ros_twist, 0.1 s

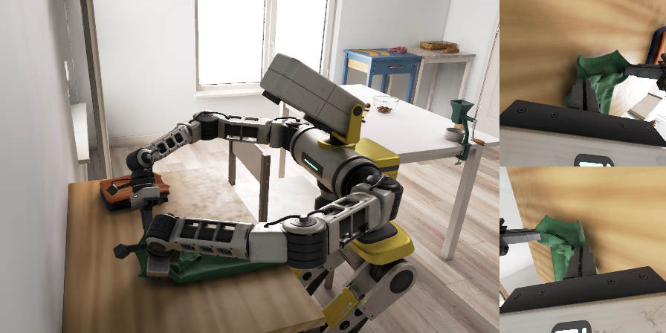R 552 -83 60, 2 58 -82, 26 -79 -55, 4. L 554 65 59, 2 -58 -82, -27 -79 55, 4. Base. Camera 659 933 710, -33 -85 -41, -94 35 3

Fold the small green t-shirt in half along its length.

right_twist: {linear: {x: -0.038, y: -0.002, z: 0.057}, angular: {x: 0.41, y: -0.22, z: 0.26}}
right_gripper: {position: 0.001}
left_twist: {linear: {x: -0.054, y: 0.007, z: 0.064}, angular: {x: -0.49, y: -0.32, z: -0.25}}
left_gripper: {position: 0.000}
cmd_vel: {linear: {x: 0.000, y: 0.000}, angular: {z: 0.00}}
